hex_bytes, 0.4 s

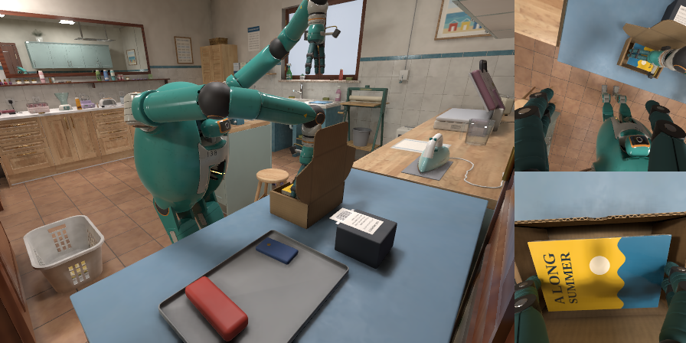R 166 367 791, 0 100 0, 69 0 72, 126, tips 0 -88 137, 12 90 137, -12 90 137. L 212 0 1031, 0 100 0, -47 0 -88, 126, tips 0 75 145, 12 -74 147, -12 -74 147. Base. Camera 447, -1 36 93, 100 2 0

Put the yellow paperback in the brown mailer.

804800A8F800800800000800800800800800800800800800800800800800800800000800800800800800800800800800800800800
